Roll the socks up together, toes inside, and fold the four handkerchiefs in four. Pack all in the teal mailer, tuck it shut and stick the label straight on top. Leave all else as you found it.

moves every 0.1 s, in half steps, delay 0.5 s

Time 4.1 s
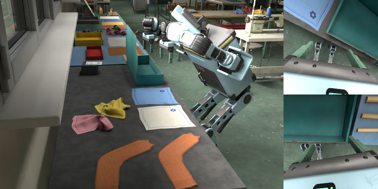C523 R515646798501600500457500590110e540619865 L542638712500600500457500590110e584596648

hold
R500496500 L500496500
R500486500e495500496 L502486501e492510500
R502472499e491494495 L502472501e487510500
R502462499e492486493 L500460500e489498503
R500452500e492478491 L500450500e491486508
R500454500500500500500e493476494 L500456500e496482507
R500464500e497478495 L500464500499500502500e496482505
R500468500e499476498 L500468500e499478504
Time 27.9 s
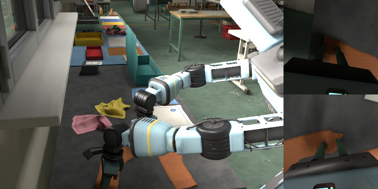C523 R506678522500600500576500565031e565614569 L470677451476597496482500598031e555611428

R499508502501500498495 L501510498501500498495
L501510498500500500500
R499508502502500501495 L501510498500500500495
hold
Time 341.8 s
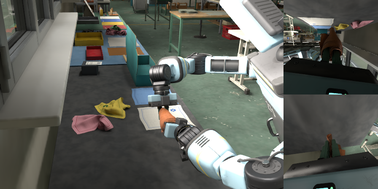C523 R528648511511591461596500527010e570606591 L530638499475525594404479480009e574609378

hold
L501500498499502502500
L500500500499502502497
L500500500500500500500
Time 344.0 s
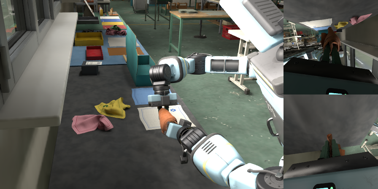C523 R528648511511591461596500527010e570606591 L532637493475525594407466484008e579613373

hold
L501500498
hold
L500500500
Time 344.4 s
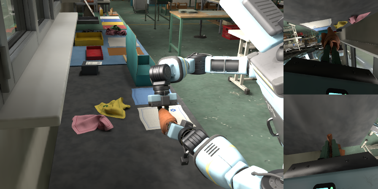C523 R528648511511591461596500527010e570606591 L532636491474524593409461485008e582614371

L500500500499500502500
L501498498
L503496490
L505494483
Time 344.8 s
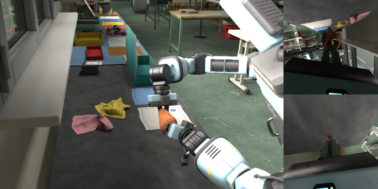C523 R528648511511591461596500527010e570606591 L533636490475525594409461485008e583614371

L506496479
L506496481
L505494483
L506496481
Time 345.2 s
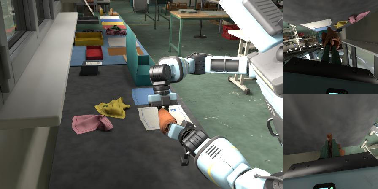C523 R528648511511591461596500527010e570606591 L533636489474525593409460485008e583614371

L506496481
L506494481
L506494481
L503496484
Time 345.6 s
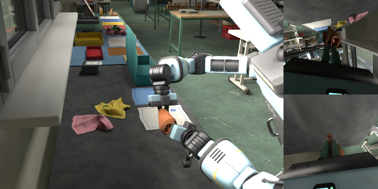C523 R528648511511591461596500527010e570606591 L534635485474525593409460485008e587615367

hold
L501500498
hold
hold
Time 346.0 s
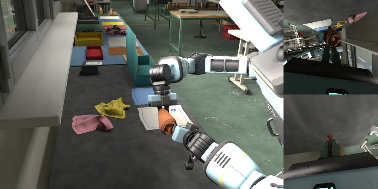C523 R528648511511591461596500527010e570606591 L535633480474525593409460486008e591615364

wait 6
R503526505506502502500
R504550507512502503500e502508501
R505560510514500502500e501510498
R504558509513500504500e501514496
R505560510513502504500e501516496
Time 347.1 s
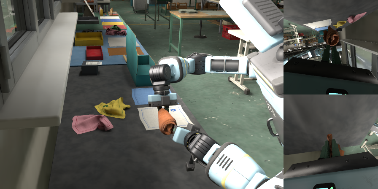C523 R528648511511591461596500527010e570606591 L536633479474525593409460485008e592615364

R505554510513502504500
R508544509510502503500
R509530505506502502500
R509522505504502501500
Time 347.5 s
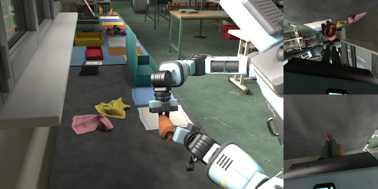C523 R528658512509594468597500526010e570609590 L536633479474525593409460485008e592615364

R509520505504502501500
R509522505506500502500
R509522505
R512516503502500501500
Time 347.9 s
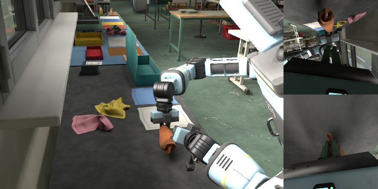C523 R530669514506597476597500524010e570612590 L536633479474525593409460485008e592615364

R515510504
R517508505
R517508505
R516508503
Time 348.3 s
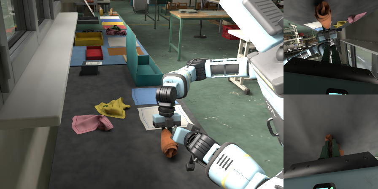C523 R532673515505598479597500523010e571613590 L536633479474525593409460486008e592615364

R516508503
R510506503
hold
hold
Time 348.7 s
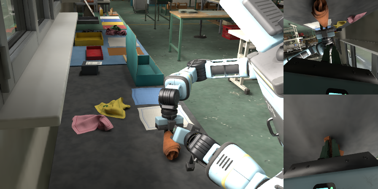C523 R535676516504598480597501523010e572615592 L536633479474525593409460486008e592615364

hold
hold
R502504501502500499510
R502504501502500499504
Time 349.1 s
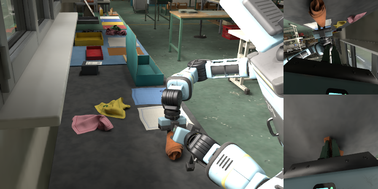C523 R537677516504598480597501523010e573615593 L536633479474525593409460485008e592615364

R500502500500500500508
hold
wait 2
R498500499500500500514
hold
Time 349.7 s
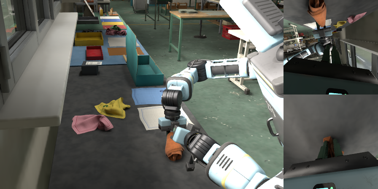C523 R538677517505598481597500523014e572615593 L536633479474525593409460485008e592615364

hold
hold
R500500500500500500514
hold
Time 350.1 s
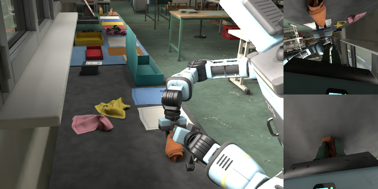C523 R538677517505598480597500523027e573615593 L536633479474525593409460486008e592615364

hold
hold
hold
hold
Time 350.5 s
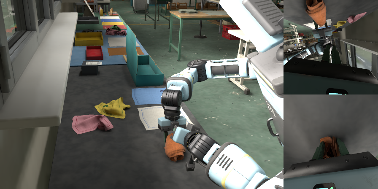C523 R537677517505598480597500523041e573615593 L536633479474525593409460485008e592615364

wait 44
R500498500 L500500500499502502500
R500494500 L499498496496512507500
R500488500502500501500 L498498493494520513500
R500486500e496484499 L496498491495524517500
R500486500 L499498489494524519505
R499488502 L499498489495524517500
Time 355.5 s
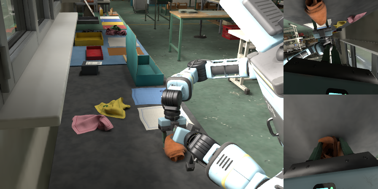C523 R538677517505598480597500523055e573615593 L536633479475525594410460486008e592615364

R499488502502498501500 L498500491495526517500
R499486502 L498500491495526517500
R500486500 L498498491494524519500
R499488502502500499500 L497498489494524519500
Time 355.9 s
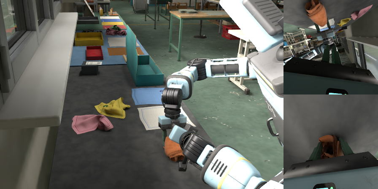C523 R538674517504598481597500523055e572613593 L535633477487526596414449503011e591619365

R499488502 L497498489495524517500
R500486500 L497500489495524517500
R500486500502500501500 L498500491492526519500
R499486502 L499500489492526519500
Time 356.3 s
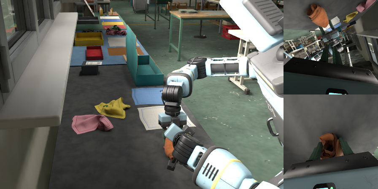C523 R537672517504598482597500524055e572611593 L535632475502530596424438520013e589622368

R499488502502498501500 L497500489495524517503
R499488502 L497500489495524517500e479488515
R500486500 L497498489494524519500
R499486502 L497500489492524519500
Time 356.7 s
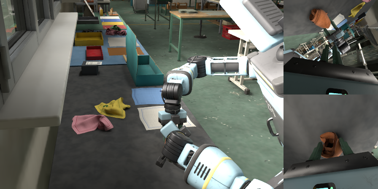C523 R537669517505599484597499524055e571610593 L535632473515535593439430536013e584622372

R499486502502500501500 L497502489493524517500
R500488500502498501500 L497500489493526517500
R500488500 L496500486495526517500
R499488502502500501500 L496500486494524519500
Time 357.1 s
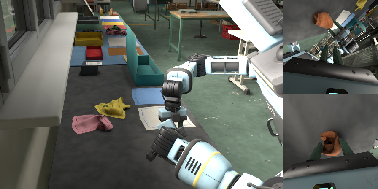C523 R537666517505599484597499525055e571609593 L534632471525540588454425548016e581621375

R499486502502500501500 L495500488494524519503
R500486500 L497500489493524517500
R499486502 L496502486493524517500
R499486502502500501500 L496502486494524519500
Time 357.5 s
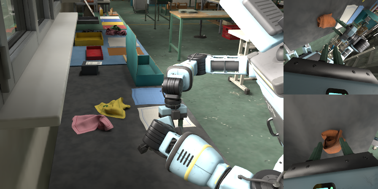C523 R537663518504599485597500526055e571607593 L533632467536549579478422559016e575619380

R500488500502496501500 L495500488494526519500
R499490498502486501500 L495506490492526519500
R494490498501478502497 L492510491492526519503
R494490498503474503500 L492512491494528519500
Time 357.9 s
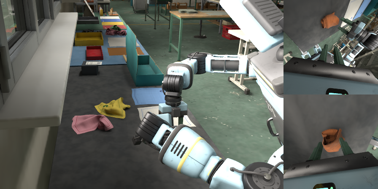C523 R537660518504599486597500526055e571605593 L532632465542558569499424564019e571616384

R494492498503474503500e495486490 L492510493494528519500
R494492498501474502500 L492512493494526521500
R494492498501474502500 L492512493494526521500
R494492498503472503500 L492512491492526519500
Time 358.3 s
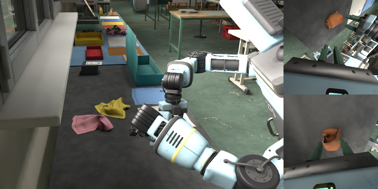C523 R537658518504599488594500535052e570604592 L531634462546568558523428566022e568614388

R494490498503472503497 L490512491492526519503
R495490496501474502500 L490512493494526521500e491482510
R495492496502474501500 L490510493494528521500e492476506
R494492498504474501500 L490510493494528519500e494480507
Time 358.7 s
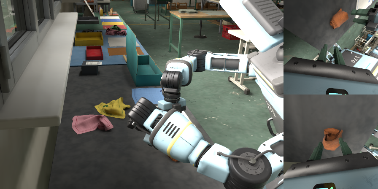C523 R535656518504599490585501553052e569602590 L529636461545577546547436561022e565612392

R494492498503474503497 L490512493494526519500e494486507
R492490498501474502500 L490510493492526521500e498478501
R494492498501472502500 L490510493492526521503e498476499
R494490498503472503500 L488510492494526519500e498484501
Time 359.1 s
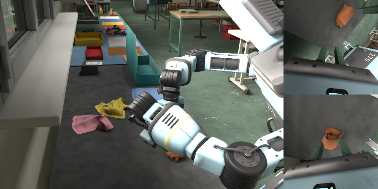C523 R534654517504600492574502567049e568601589 L527638459542584534565446554025e564610394

R495492496503474503500 L488512492494526519500
R493490496501474502500 L487510494494526521500
R492490498501474502497 L487508494494526521500
R494492498503474503500 L487508494494526519500
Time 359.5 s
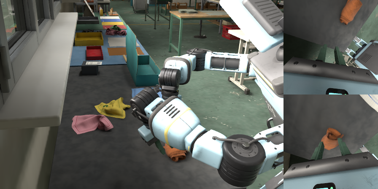C523 R533652517504600495559502581046e567599586 L525641458534591522581460542026e562606395

R494492498503474503496 L487510494494528519503
R494492498501474502500 L487510494494528519500
R492490498501474502500 L488508492494526521500
R492490498504474501500 L487508494494526521500
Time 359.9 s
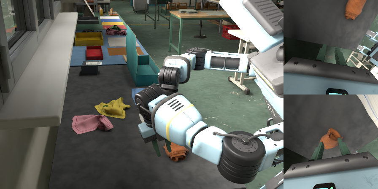C523 R532650516503600497541501591046e567598585 L522643456523597512593474526028e562603395

R495492496504476501500 L487508496495524517500
R499496498501486502500 L492506498495514509500
hold
hold
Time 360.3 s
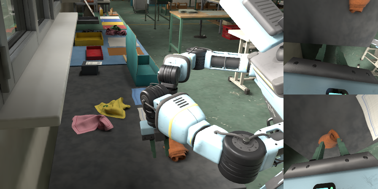C523 R530648516501600499522501597041e566597583 L519645455511599504599489506031e562603395

hold
hold
B500499500
B500496501
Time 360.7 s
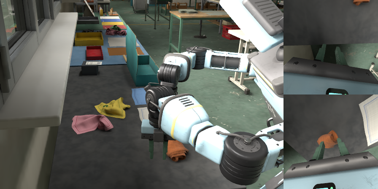C523 R529647515500600501509499600041e566596582 L517646454501600499600499493031e563603393

B500493502
R499500502 B501491503
B501489503
B501486504
B501483504
B501481505
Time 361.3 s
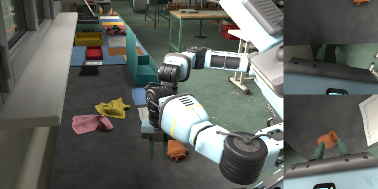C523 R529647515500600501509499600041e566596582 L517646454501600500600499493031e563603394

B501479506
B501477506
B501475507
B501473507
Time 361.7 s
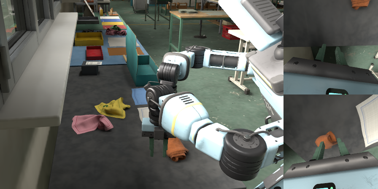C523 R529647520500600501508499600041e565596588 L518646458501600500600499494031e564603400

B502471508
B502469508
B502468509
B502466509
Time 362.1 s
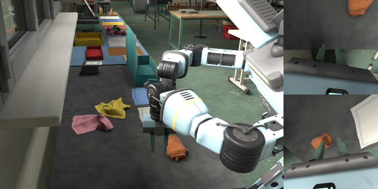C523 R529647526500600501506499600041e564596594 L519646465501600500600499496031e566603405

B502465510
B502464510
B502463510
B502462510
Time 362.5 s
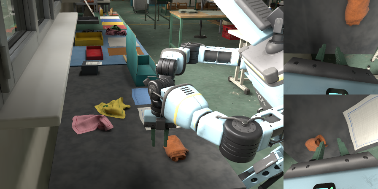C523 R528647536500600501504499600041e561596604 L519646474501600500600499498031e568603416

B502461510
B502460511
B503460511
B503460511
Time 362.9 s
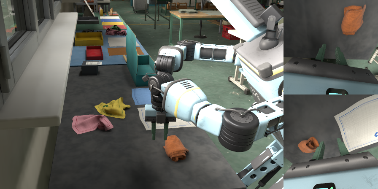C523 R527647549500600501501499600041e557596620 L520646487501600499600499501031e571603432

B502460511
B502460511
B502461511
B502461510
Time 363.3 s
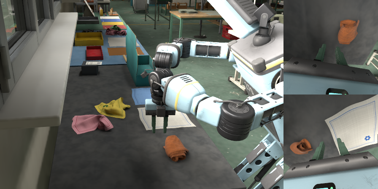C523 R525647562500600501497499600041e553596634 L521646499501600500600499505031e573603446

B502461510
B503462510
B503463510
B502465510
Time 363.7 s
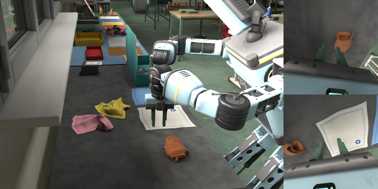C523 R523647575500600501494499600041e549596647 L521646512501600500600499508031e575603461

B501466510
B502467509
B502468508
B502470508
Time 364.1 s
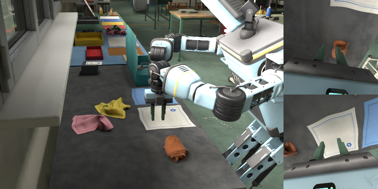C523 R521647586500600501491499600041e545596657 L520646523501600499599499511031e576603472

B501472508
B501474507
B501475507
B502477506
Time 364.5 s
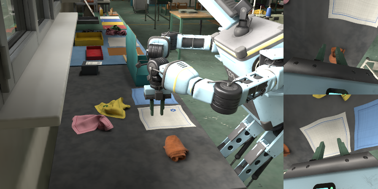C523 R519647597499600501488499599041e541596669 L520646534501600500599499514031e577603484

B501480505
B501483505
B501485504
B501487504
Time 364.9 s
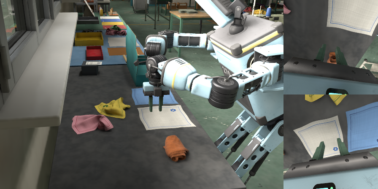C523 R517647606500600501486499599041e537596679 L519646544501600500599499516031e577603495

B500489503
B500492502
B500495501
B500497501
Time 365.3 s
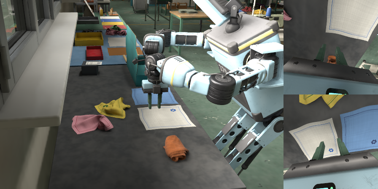C523 R515647613500600501484499599041e534596686 L518646550501600499598499518031e577603503

hold
hold
hold
R496508499500484500497 L498508499
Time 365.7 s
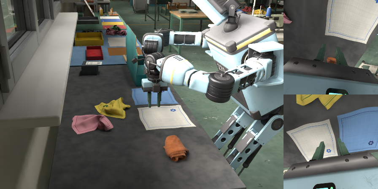C523 R514647616499600501483499599041e532596690 L518646554501600499598499518031e577603507

R492514498500468500500 L498516501
R490518497500464500500 L498518501
R490518497500464500500 L496516501
R490518499500462500500 L496518501
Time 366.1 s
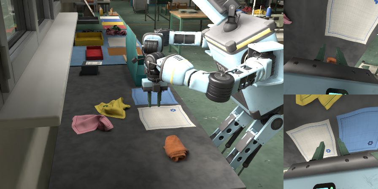C523 R514647617499600501483499599041e532596690 L518646554501600500598499519031e577603507

R490518499500462500500 L498518501
R490518497500464500500 L498518501
R490516497500464500497 L498518501
R490516499502464501500 L498518501
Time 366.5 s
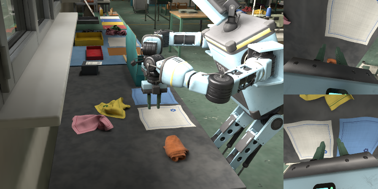C523 R512650616500600500459499591038e532598689 L517650554501600500598499519031e577604508

R490518499502464501500e500502494 L496518501
R490518497500462500500e500502494 L496518501
R490516497500462500500e501504496 L498518499
R492518498500464500500 L498518501
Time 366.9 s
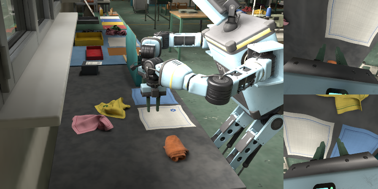C523 R510654616500600500438500578038e532600689 L516653555501600500598499519031e577606508

R492518498500464500500 L496518501
R490518497500464500500 L496518501
R490518497500464500497 L498518501501502502500
R490518499500462500500 L498518501
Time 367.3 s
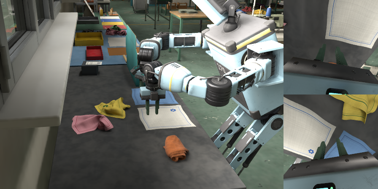C523 R507658615500600501416500555035e532601687 L516658555501600500598499519031e576608509

R490516499500462500500 L498518501500500500500
R490516497500464500500 L496518501
R490518497500464500500 L496518501
R492518498500462500500 L496518501
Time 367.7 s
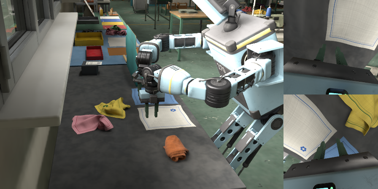C523 R506662615500600500405500530032e532603686 L515662555500600500598500518031e576610509

R492518498500466500500e500502494 L498518501
R494520498500478500500 L499520502
R498520499499490502500 L500522500
R501522498 L500522500
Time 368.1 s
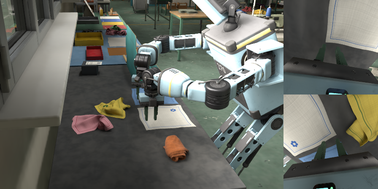C523 R504665614500600500400500506032e532605685 L514665555500600500598500518031e576611510

R501522498500498500500 L499522502
R499522498 L499522502
R500522500500498500500 L499522502
R500514500
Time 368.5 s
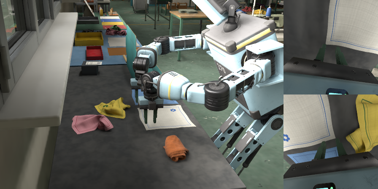C523 R502670614500600500401500484032e533607684 L514670556500600500598500518031e576614511

R500504500500498500500 L500504500
L500500500
hold
R500502500
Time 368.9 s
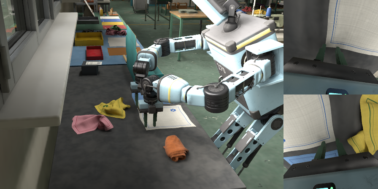C523 R502674614500600500401500483032e533609683 L514674556500600500598500518031e576616511

R502510499 L501510502
R505516497 L501518504
R502516499 L501516502
R500510500 L500508500
R500508500 L500508500
